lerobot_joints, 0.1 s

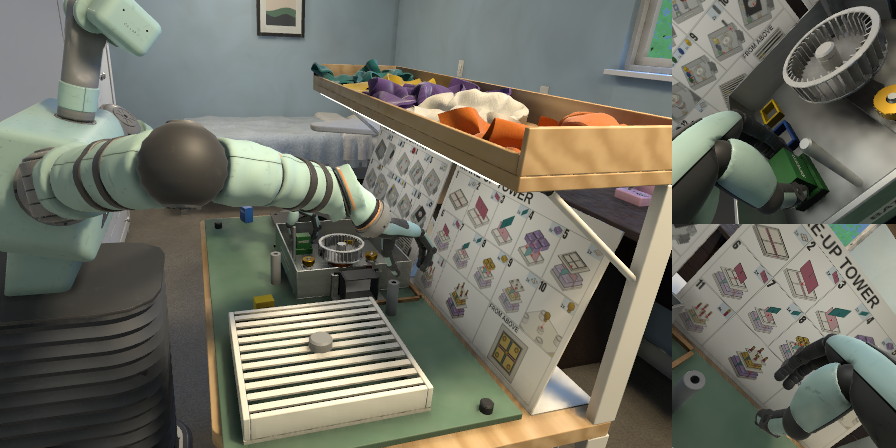R joints 112 82 -106 106 63 -47 86, 637 -296 145, 24 0 -97, 97 0 24, 33, tips 13 17 104, 17 62 105, 4 62 105. L joints 63 35 -46 115 71 -123 114, 526 66 50, 0 -5 -100, -100 -5 0, 28, tips 10 -20 104, 16 -60 105, 3 -60 105. Torso joints 156. Base. Camera 296 -978 521, 27 89 -37, 96 -27 4
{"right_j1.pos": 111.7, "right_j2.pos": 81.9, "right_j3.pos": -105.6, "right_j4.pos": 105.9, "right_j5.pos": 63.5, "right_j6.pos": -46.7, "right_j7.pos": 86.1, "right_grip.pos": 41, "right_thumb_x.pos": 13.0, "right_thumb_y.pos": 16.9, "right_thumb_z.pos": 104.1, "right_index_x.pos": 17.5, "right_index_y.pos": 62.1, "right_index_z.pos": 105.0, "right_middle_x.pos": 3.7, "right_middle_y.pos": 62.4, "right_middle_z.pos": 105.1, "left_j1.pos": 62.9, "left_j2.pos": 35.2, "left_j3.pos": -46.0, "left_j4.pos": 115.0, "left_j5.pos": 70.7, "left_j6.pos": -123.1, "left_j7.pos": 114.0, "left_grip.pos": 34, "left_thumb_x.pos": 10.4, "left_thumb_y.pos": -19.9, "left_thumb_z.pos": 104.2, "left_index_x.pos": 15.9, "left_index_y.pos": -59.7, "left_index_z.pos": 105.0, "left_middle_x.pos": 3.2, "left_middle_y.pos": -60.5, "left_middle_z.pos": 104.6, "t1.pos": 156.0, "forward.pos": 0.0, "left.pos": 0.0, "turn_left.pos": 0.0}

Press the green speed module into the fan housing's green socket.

{"right_j1.pos": 111.9, "right_j2.pos": 82.0, "right_j3.pos": -105.5, "right_j4.pos": 105.9, "right_j5.pos": 63.7, "right_j6.pos": -46.8, "right_j7.pos": 85.9, "right_grip.pos": 41, "right_thumb_x.pos": 13.1, "right_thumb_y.pos": 16.6, "right_thumb_z.pos": 104.1, "right_index_x.pos": 17.4, "right_index_y.pos": 62.2, "right_index_z.pos": 105.0, "right_middle_x.pos": 3.7, "right_middle_y.pos": 62.5, "right_middle_z.pos": 105.1, "left_j1.pos": 62.7, "left_j2.pos": 35.2, "left_j3.pos": -46.1, "left_j4.pos": 115.1, "left_j5.pos": 70.9, "left_j6.pos": -123.3, "left_j7.pos": 114.2, "left_grip.pos": 19, "left_thumb_x.pos": 10.4, "left_thumb_y.pos": -20.4, "left_thumb_z.pos": 104.2, "left_index_x.pos": 16.0, "left_index_y.pos": -59.8, "left_index_z.pos": 105.0, "left_middle_x.pos": 3.2, "left_middle_y.pos": -60.6, "left_middle_z.pos": 104.6, "t1.pos": 155.4, "forward.pos": 0.0, "left.pos": 0.0, "turn_left.pos": 0.0}
